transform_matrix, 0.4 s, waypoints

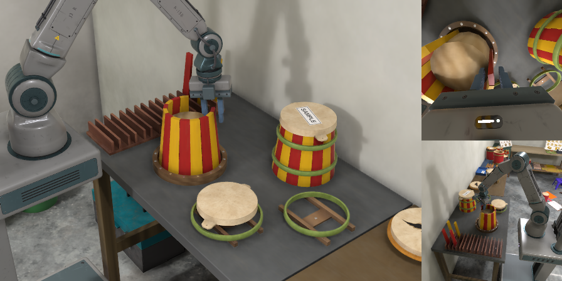R 492 -199 163, 3 -11 -99, 68 -73 10, 31. Camera -479 -1368 1071, 53 65 -54, 78 -63 1
matrix: 0.732 0.680 0.030 0.492 0.679 -0.726 -0.113 -0.199 -0.055 0.103 -0.993 0.163; gripper: 0.031

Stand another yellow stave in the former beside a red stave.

matrix: 0.732 0.680 0.030 0.492 0.679 -0.726 -0.113 -0.198 -0.055 0.103 -0.993 0.174; gripper: 0.032
